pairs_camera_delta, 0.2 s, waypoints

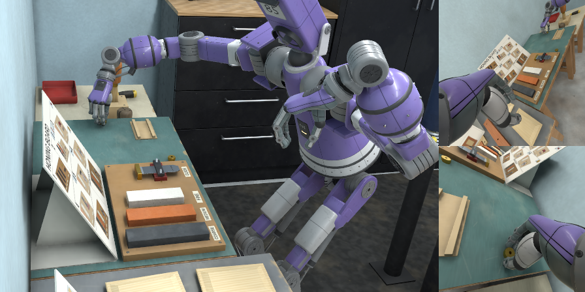R -409 -92 1902, -9 89 45, -23 42 -88, 20, tips 15 27 126, 24 62 126, 7 63 126, -10 40 66. L 165 -11 1144, -9 89 45, 95 22 -23, 30, tips 15 -24 124, 21 -69 126, 4 -69 125, -12 -70 122. Base. Camera 834, 9 -89 -45

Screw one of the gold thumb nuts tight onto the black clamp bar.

R: position x=+0 y=+1 z=+1 rotation rx=-0.1 ry=+0.0 rz=+0.0 grip=-16 thumb thumb_x=+1 thumb_y=+14 thumb_z=-4 index index_x=-1 index_y=-3 index_z=-2 middle middle_x=-1 middle_y=-5 middle_z=-2 ring ring_x=+0 ring_y=+0 ring_z=-3 | L: position x=+0 y=+0 z=+0 grip=+1 thumb thumb_x=+0 thumb_y=+0 thumb_z=+0 index index_x=+0 index_y=+0 index_z=+0 middle middle_x=+0 middle_y=+0 middle_z=+0 ring ring_x=+0 ring_y=+0 ring_z=+0 | base forward=+0 left=+0 turn_left=+0.0
